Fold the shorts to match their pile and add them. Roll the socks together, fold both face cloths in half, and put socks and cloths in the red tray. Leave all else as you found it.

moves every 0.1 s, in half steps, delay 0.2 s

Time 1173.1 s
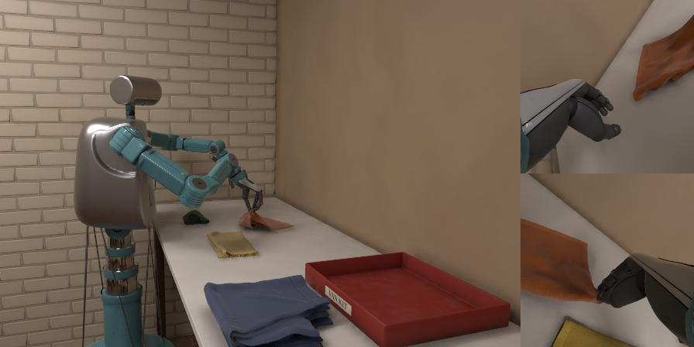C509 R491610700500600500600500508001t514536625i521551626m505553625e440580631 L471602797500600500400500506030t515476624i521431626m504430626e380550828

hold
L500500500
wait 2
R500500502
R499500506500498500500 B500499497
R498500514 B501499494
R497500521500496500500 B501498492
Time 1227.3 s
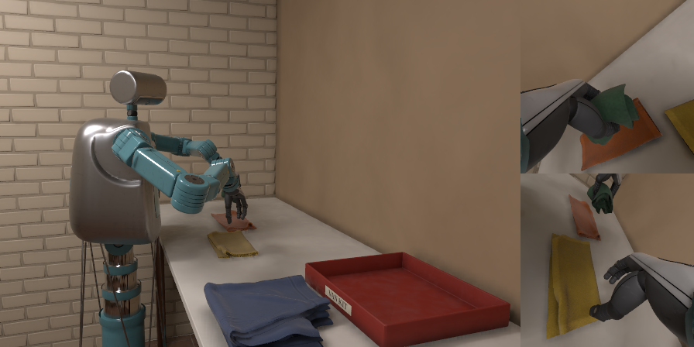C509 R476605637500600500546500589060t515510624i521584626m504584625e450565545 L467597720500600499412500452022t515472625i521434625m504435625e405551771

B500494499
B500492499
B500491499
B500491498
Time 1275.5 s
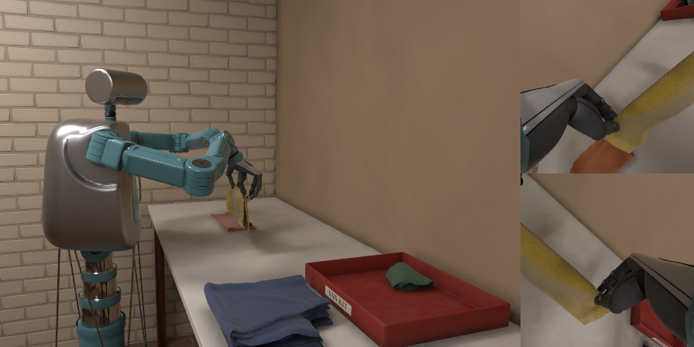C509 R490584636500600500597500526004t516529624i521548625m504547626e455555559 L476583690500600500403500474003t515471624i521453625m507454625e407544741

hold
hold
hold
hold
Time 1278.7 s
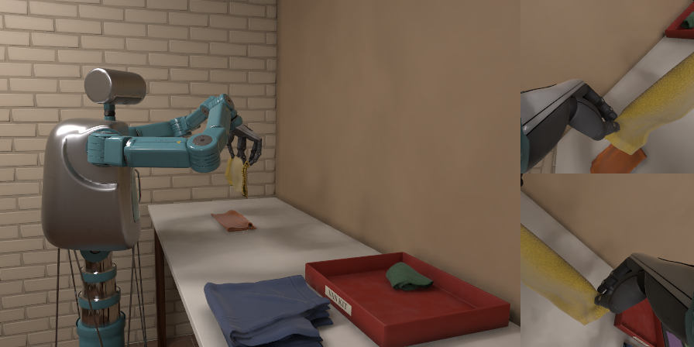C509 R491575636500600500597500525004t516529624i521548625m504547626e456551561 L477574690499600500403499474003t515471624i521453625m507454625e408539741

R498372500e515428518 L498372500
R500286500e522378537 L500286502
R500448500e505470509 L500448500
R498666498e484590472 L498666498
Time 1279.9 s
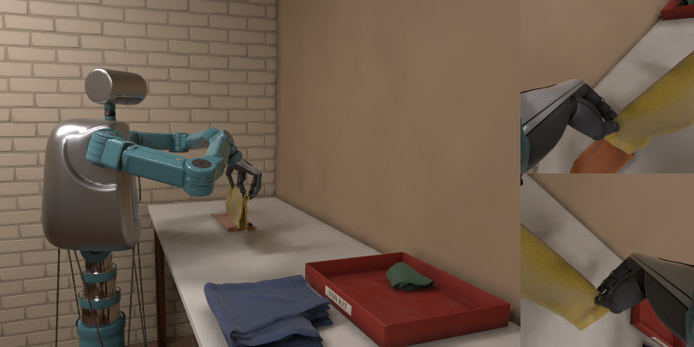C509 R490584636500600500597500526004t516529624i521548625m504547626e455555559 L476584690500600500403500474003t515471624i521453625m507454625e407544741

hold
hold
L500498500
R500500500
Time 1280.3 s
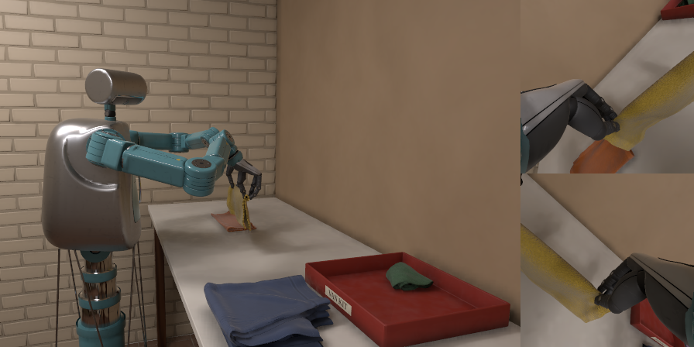C509 R490583636500600500597500526004t516529624i521548625m504547626e455555559 L476583690500600500403500474003t515471624i521453625m507454625e407544741

hold
hold
hold
hold
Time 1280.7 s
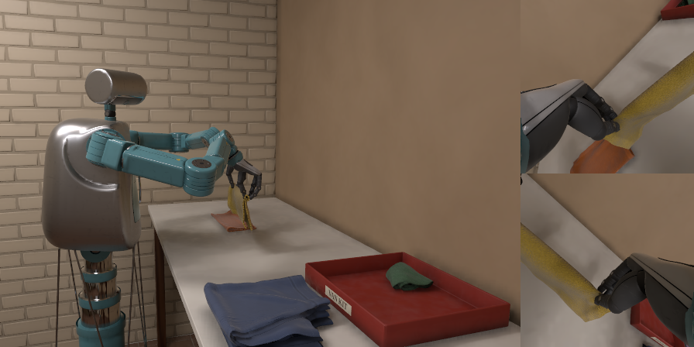C509 R490584636500600500597500526004t516529624i521548625m504547626e455555559 L476583690500600500403500474003t515471624i521453625m507454625e407544741

hold
hold
hold
hold
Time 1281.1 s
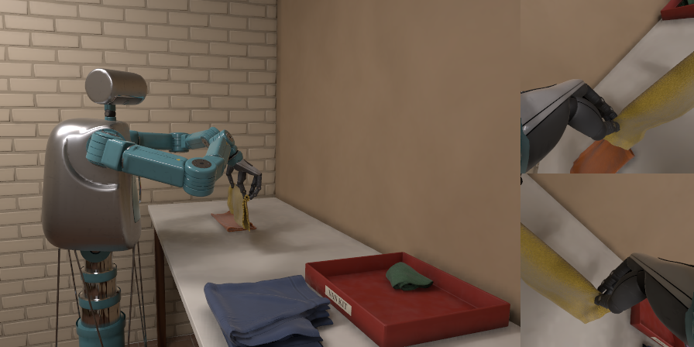C509 R490584636500600500597500526004t516529624i521548625m504547626e455555560 L476583690500600500403500474003t515471624i521453625m507454625e407544741

hold
hold
hold
hold
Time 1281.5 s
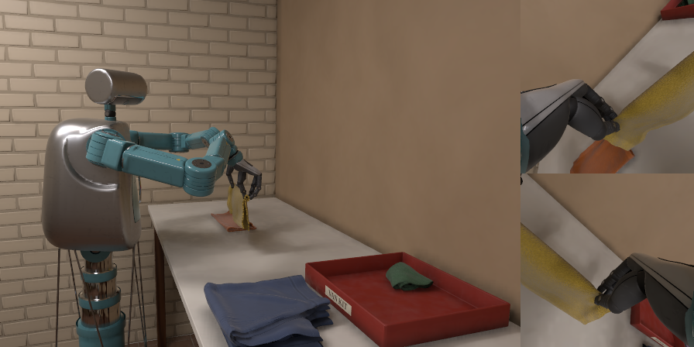C509 R490584636500600500597500526004t516529624i521548625m504547626e455555560 L476583690500600500403500474003t515471624i521453625m507454625e407544741

hold
hold
hold
hold
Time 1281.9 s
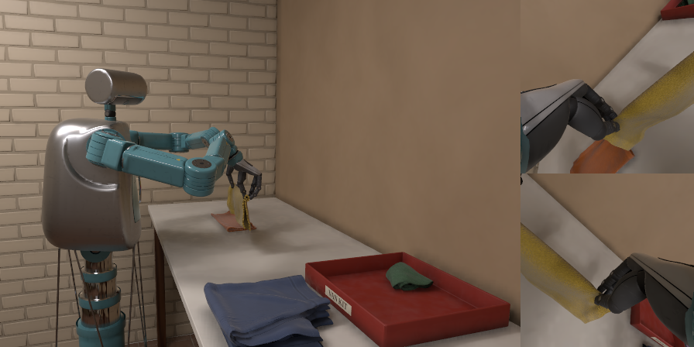C509 R490584636500600500597500526004t516529624i521548625m504547626e455555560 L476583690500600500403500474003t515471624i521453625m507454625e407544741

hold
hold
hold
hold
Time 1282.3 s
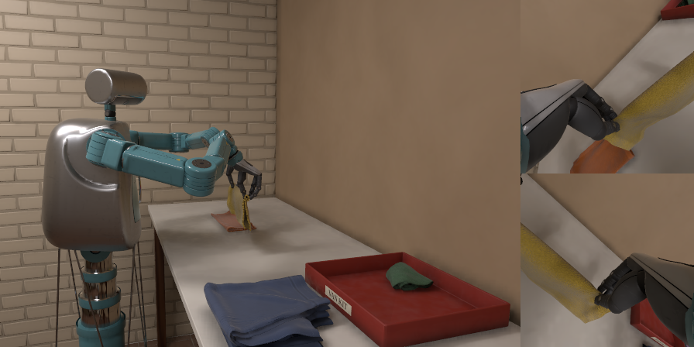C509 R490584636500600500597500526004t516529624i521548625m504547626e455555560 L476583690500600500403500474003t515471624i521453625m507454625e407544741

hold
hold
hold
hold
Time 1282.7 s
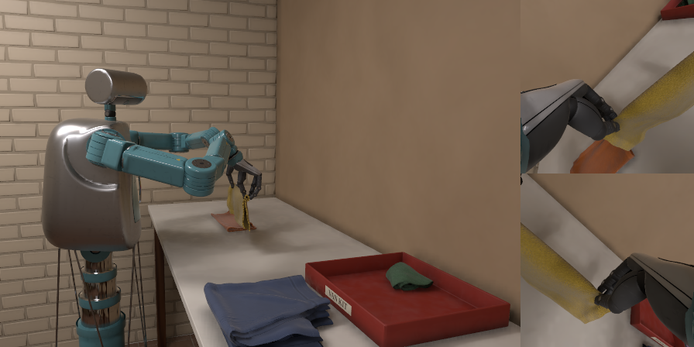C509 R490584636500600500597500526004t516529624i521548625m504547626e455555560 L476583690500600500403500474003t515471624i521453625m507454625e407544741

R509522503 L507524503
R515546504 L513548504
R513556504 L512558502
R507554503 L506552501
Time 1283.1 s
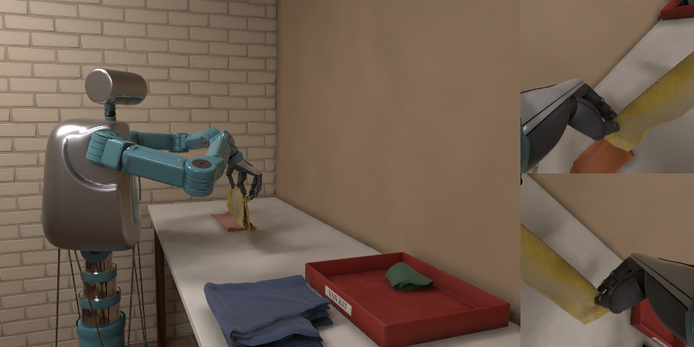C509 R491588636500600500597500526004t516529624i521548625m504547626e454558560 L477588690500600500403500474003t515471624i521453625m507454625e407547741

R496550499 L494550499e492520503
R487548496 L486548498e491518505
R475546494 L475546494e487520508
R466544491 L466544491
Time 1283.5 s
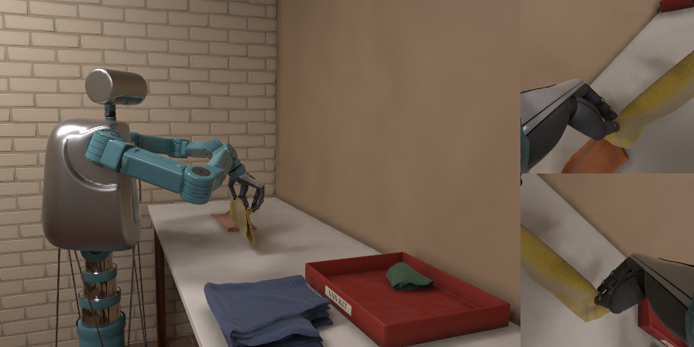C509 R491599636500600500597500526004t516529624i521548625m504547626e452563559 L477599690500600500403500474003t515471624i521453625m507454625e406551741

R462540489 L462542489
R460540490 L460540490
R460538490 L460536490
R460536488e487516484 L458536490
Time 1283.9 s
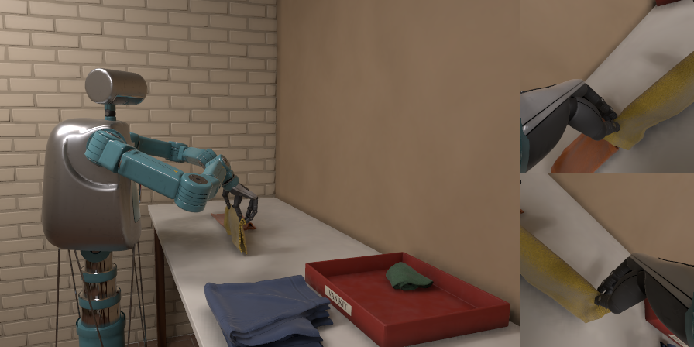C509 R483608634500600500597500526004t516529624i521548625m504547626e449568555 L469608688500600500403500474003t515471624i521453625m507454625e403556742

R458532488e487514484 L458532488
R456530488e486516486 L456530488
R454528489e486518486 L454530489
R456526488e486516488 L456526488
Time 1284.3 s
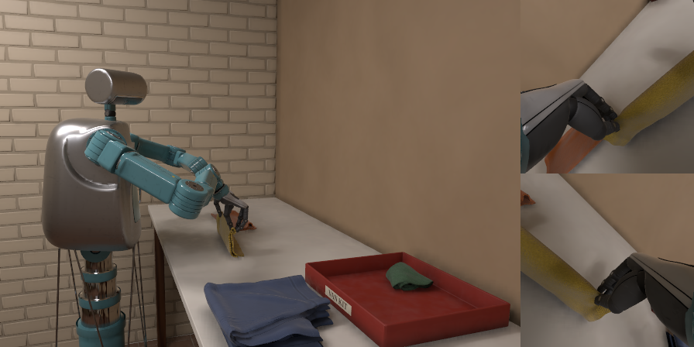C509 R475614632500600500597500526004t516529624i521548625m504547626e446572552 L461614686500600500403500474003t515471624i521453625m507454625e400561743

R473516492 L473516492
L491504497
hold
hold
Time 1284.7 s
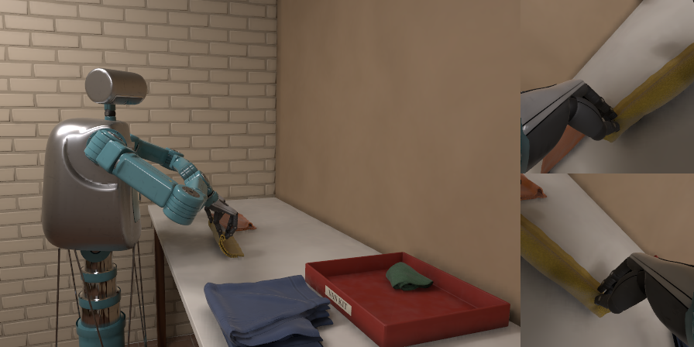C509 R468619630500600500597500526004t516529624i521548625m504547626e444574550 L454619684500600500403500474003t515471624i521453625m507454625e398563744

hold
hold
R502500500 L502500500
hold
hold
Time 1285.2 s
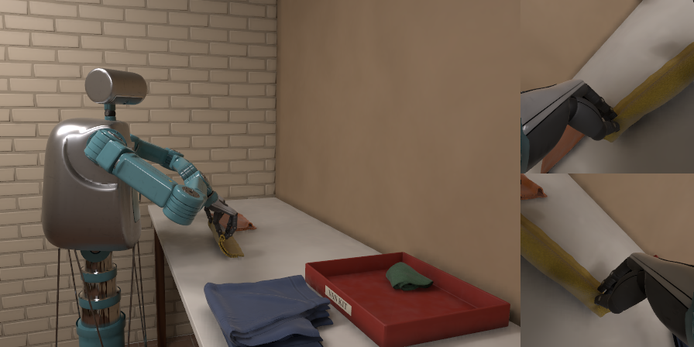C509 R468619630500600500597500526004t516529624i521548625m504547626e444574550 L454619684500600500403500474003t515471624i521453625m507454625e398563744

R500500500
hold
R500496500 L500496500
R500474502 L500476500
R502450502 L502452502
R507440503 L507440503
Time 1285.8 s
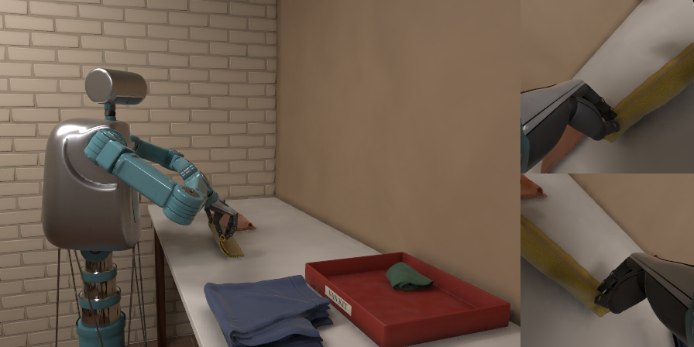C509 R468618630500600500597500526004t516529624i521548625m504547626e445573550 L454618684500600500403500474003t515471624i521453625m507454625e398563744

R509440503 L509440503498502500500e509464507
R515442504 L515440504
R519442505 L521440505500500500500
R525444506 L525444506
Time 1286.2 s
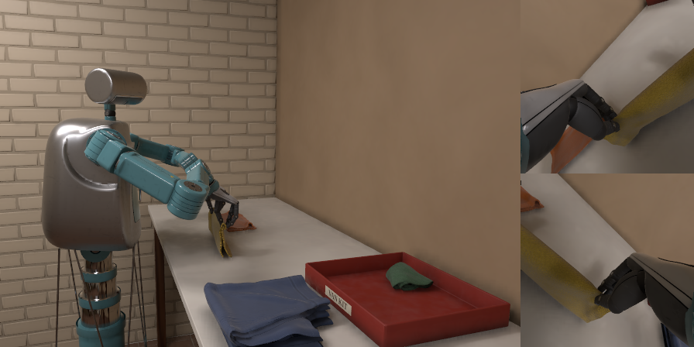C509 R470605631500600500597500526004t516529624i521548625m504547626e448569552 L456606685500600499403500475003t515471624i521453625m507454625e400556745

R529446508e518466513 L529448508
R534450509 L534452509
R536454509 L536454511
R540458510 L540456510
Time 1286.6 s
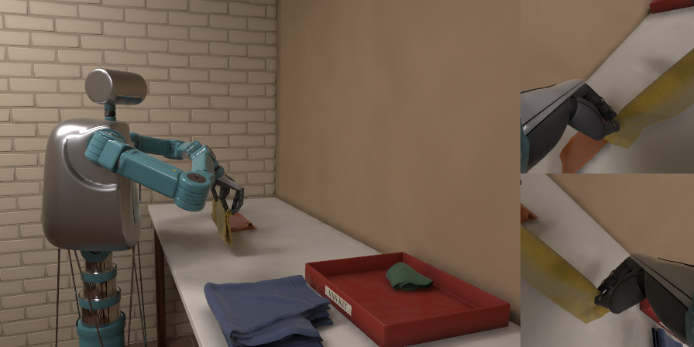C509 R477592633500600500597500526004t516529624i521548625m504547626e452562555 L462593686500600500403500475003t515471624i521453625m507454625e403550745

R544460512 L544460512
R548462513 L550462513
R548466513 L548468513e514476488
R532480509500500498500 L531480507
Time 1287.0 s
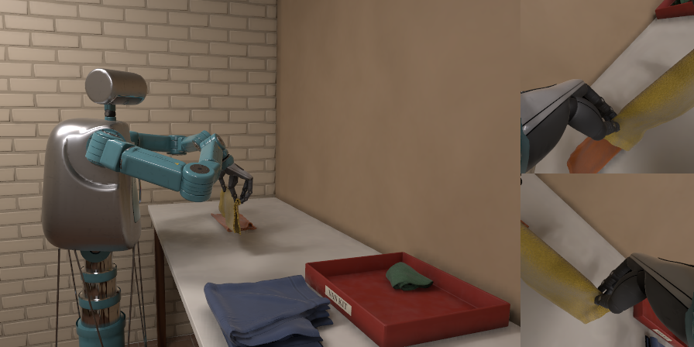C509 R486584635500600500597500526004t516529624i521548625m504547626e454557559 L472584689500600500403500475003t515471624i521453625m507454625e406546742

hold
hold
hold
hold
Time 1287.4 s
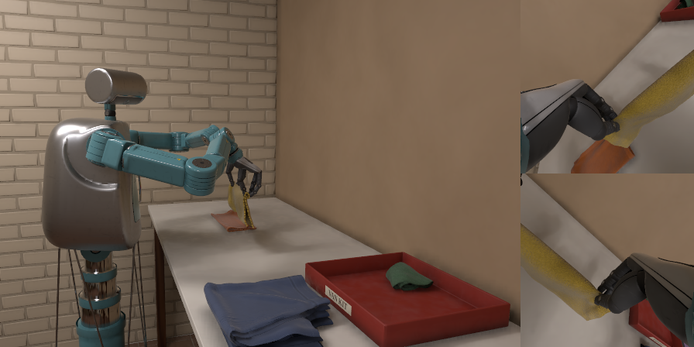C509 R490581636500600500597500526004t516529624i521548625m504547626e455555561 L476581690500600500403500475003t515471624i521453625m507454625e407543741

hold
hold
hold
hold
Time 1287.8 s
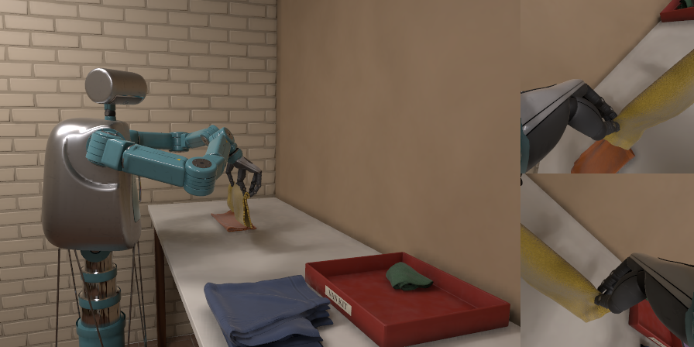C509 R490581636501600500597500526004t516529624i521548625m504547626e455555561 L476581690500600500403500475003t515471624i521453625m507454625e407543741

hold
hold
hold
hold
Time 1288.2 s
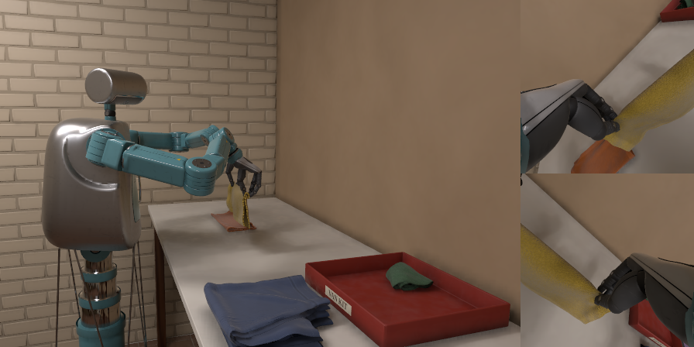C509 R490581636501600500597500526004t516529624i521548625m504547626e455555561 L476581690500600500403500475003t515471624i521453625m507454625e407543741

hold
hold
hold
hold
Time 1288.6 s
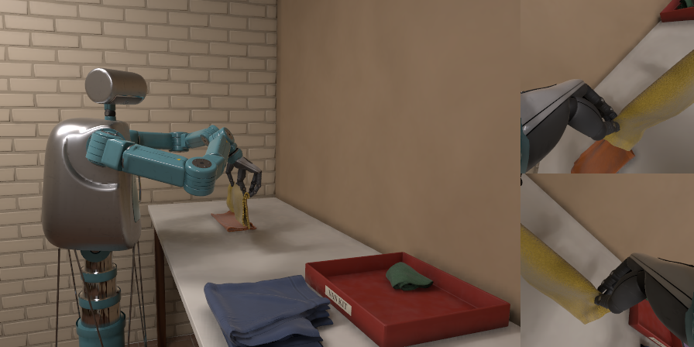C509 R490581636501600500597500526004t516529624i521548625m504547626e455555561 L476581690500600500403500475003t515471624i521453625m507454625e407543741

hold
hold
hold
hold
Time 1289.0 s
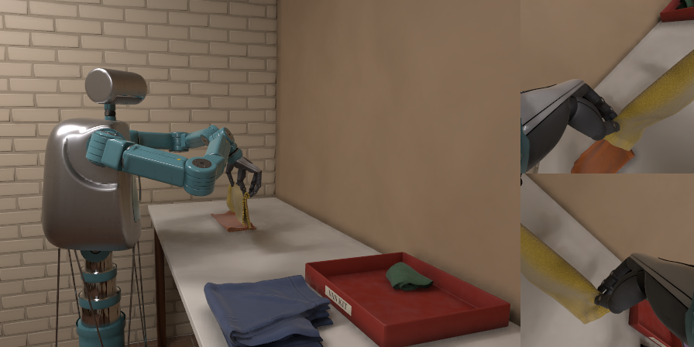C509 R490581636501600500597500526004t516529624i521548625m504547626e455555561 L476581690500600500403500475003t515471624i521453625m507454625e407543741

hold
hold
hold
hold
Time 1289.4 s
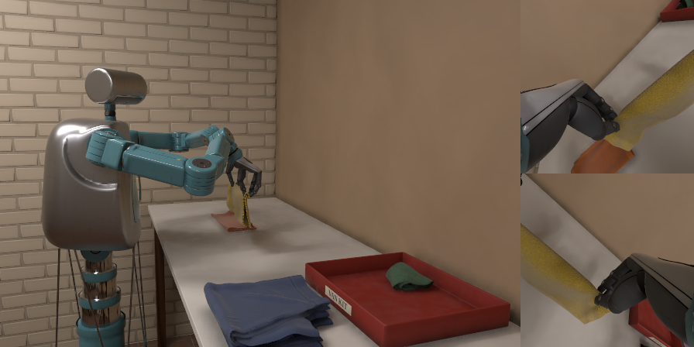C509 R490581636501600500597500526004t516529624i521548625m504547626e455555561 L476581690500600500403500475003t515471624i521453625m507454625e407543741

hold
hold
hold
hold
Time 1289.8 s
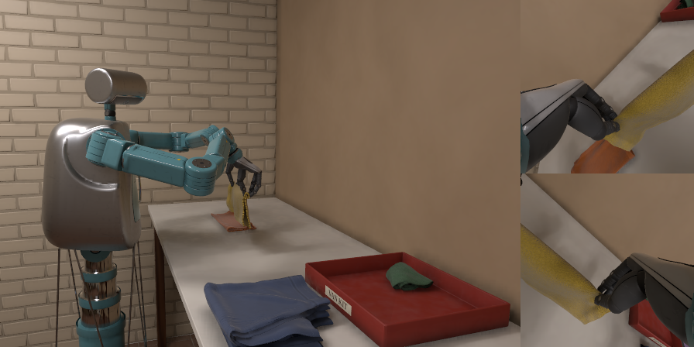C509 R490581636501600500597500526004t516529624i521548625m504547626e455555561 L476581690500600500403500475003t515471624i521453625m507454625e407543741

hold
hold
hold
hold
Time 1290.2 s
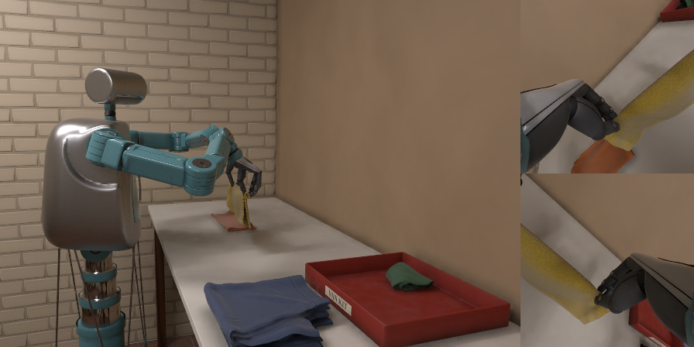C509 R490581636501600500597500526004t516529624i521548625m504547626e455555561 L476581690500600500403500475003t515471624i521453625m507454625e407543741

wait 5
B500499500
B500495500
B501489501
B501482501
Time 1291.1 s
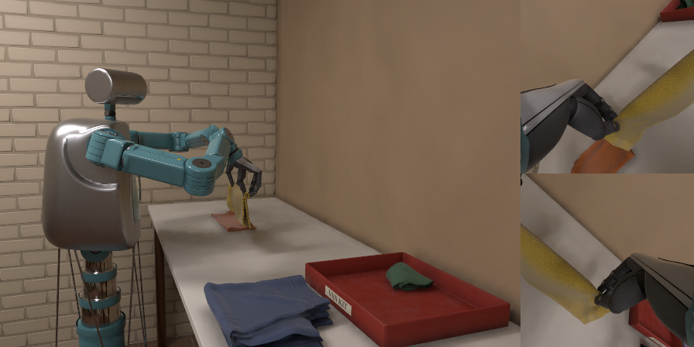C509 R490581636501600499597500526004t516529624i521548625m504547626e455555560 L476581689500600500403500475003t515471624i521453625m507454625e407543741

B501475502
B501469502
B501462503
R502500498 B502456503
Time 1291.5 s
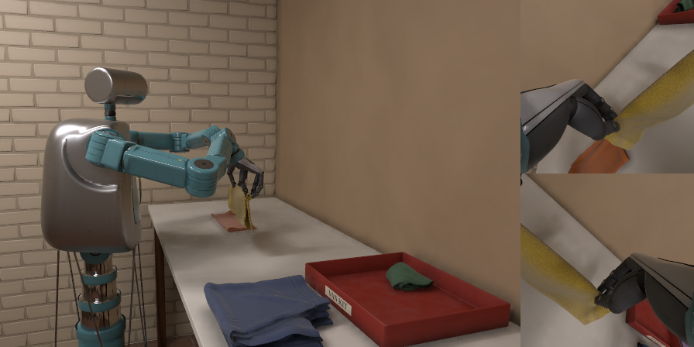C509 R493581626501600499597500526004t516529624i521548625m504547626e459555550 L479581680500600500403500474003t515471624i521453625m507454625e410543731

B502451503
R502500498 B502447504
B503443504
L500498500 B503439504
